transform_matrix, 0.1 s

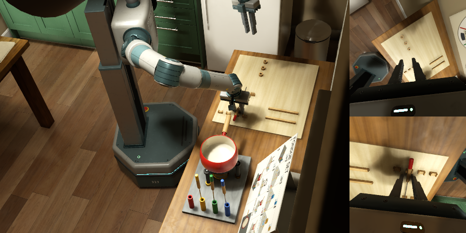R 539 -374 26, 9 29 -95, -95 31 0, 30. L 615 -90 270, 15 -13 -98, 75 -63 20, 30. Base. Camera 519 -1809 1588, -14 66 -74, 99 6 -13
right matrix: -0.296 -0.951 0.093 0.539 -0.904 0.310 0.295 -0.374 -0.309 0.003 -0.951 0.026; gripper: 0.030
left matrix: 0.647 0.747 0.150 0.615 0.762 -0.634 -0.129 -0.090 -0.002 0.198 -0.980 0.270; gripper: 0.030
base: 0.000 0.000 0.000

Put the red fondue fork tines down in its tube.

right matrix: -0.294 -0.951 0.100 0.538 -0.903 0.310 0.296 -0.374 -0.313 -0.004 -0.950 0.026; gripper: 0.000
left matrix: 0.647 0.747 0.150 0.615 0.762 -0.634 -0.130 -0.090 -0.002 0.198 -0.980 0.270
